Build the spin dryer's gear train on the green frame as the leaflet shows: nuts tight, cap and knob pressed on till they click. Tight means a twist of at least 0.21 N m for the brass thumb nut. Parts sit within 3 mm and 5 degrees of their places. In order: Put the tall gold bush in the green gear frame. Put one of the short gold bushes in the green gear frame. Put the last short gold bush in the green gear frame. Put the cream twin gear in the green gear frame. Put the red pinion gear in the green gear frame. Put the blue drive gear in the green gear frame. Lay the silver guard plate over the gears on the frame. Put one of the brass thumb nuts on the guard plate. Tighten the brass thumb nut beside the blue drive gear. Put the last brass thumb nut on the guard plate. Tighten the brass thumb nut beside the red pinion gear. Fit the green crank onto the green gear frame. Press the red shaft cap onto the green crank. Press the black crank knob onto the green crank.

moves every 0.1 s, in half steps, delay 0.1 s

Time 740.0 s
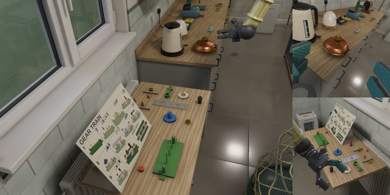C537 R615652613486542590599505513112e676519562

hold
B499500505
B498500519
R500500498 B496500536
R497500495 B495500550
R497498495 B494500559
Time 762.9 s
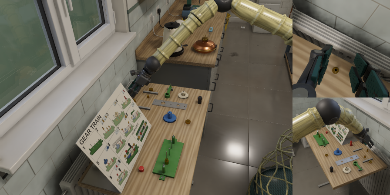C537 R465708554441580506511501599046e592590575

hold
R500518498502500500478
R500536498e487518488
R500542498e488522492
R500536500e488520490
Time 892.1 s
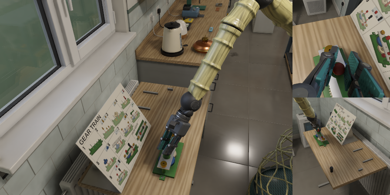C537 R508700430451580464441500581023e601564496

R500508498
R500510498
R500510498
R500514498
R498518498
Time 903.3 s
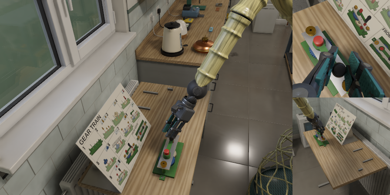C537 R514696450448582476462503593025e610553496

R500508500
hold
hold
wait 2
R500504498
R500510498
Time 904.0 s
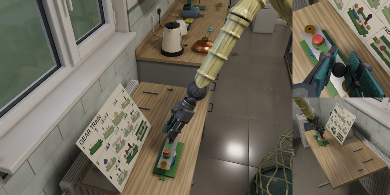C537 R514697450448582476462503593025e609554496

R498512498
R498514498
R498520498
R497524497
R497524497
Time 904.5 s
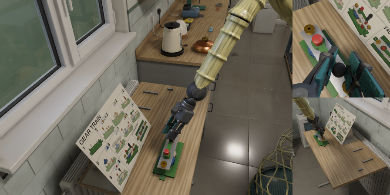C537 R514698450448582476462503593025e608555497

hold
hold
R500518498
R500512498
R502506498
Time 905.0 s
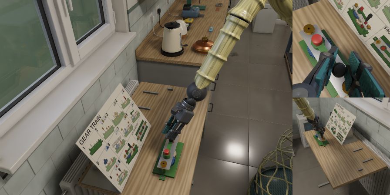C537 R514698450448582476462503593025e608555497

R502500498
R502494500
R502490500
hold
hold
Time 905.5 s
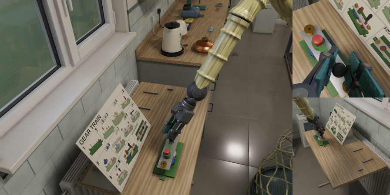C537 R514697450448582477463502593025e609554495

hold
R500498502
R500502502498498500510
R500502502498500500509
R502502502500500498500
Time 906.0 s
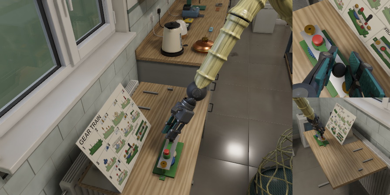C537 R514697450448582476462503593035e608554497

hold
R502500498500500500500
hold
hold
hold
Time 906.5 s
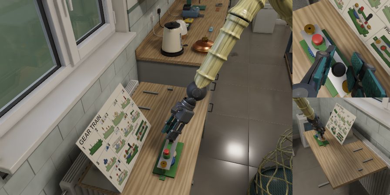C537 R514697450448582476462503592034e609554497

R500500498
hold
hold
hold
R500480500
R502460500500500500540
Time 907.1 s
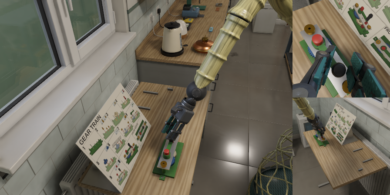C537 R514697450449582476462503592034e610553496

R511442504500500500540
R523436509500500500540
R541436518500500500520
R560444524
R567452526
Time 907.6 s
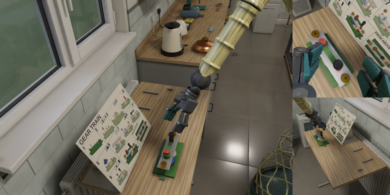C537 R521681453448582476462503592080e623540499

R565456525
R551466519
R536478513
R518490506
hold
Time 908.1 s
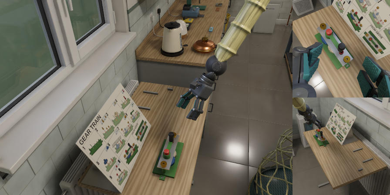C537 R535671459448582476462503592080e633531504

hold
hold
hold
hold
hold
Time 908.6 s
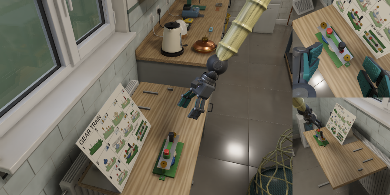C537 R535671459449582476462503592080e634531504

hold
hold
hold
hold
hold
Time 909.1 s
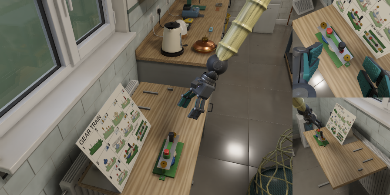C537 R535671459449582476462503592080e634531504

done
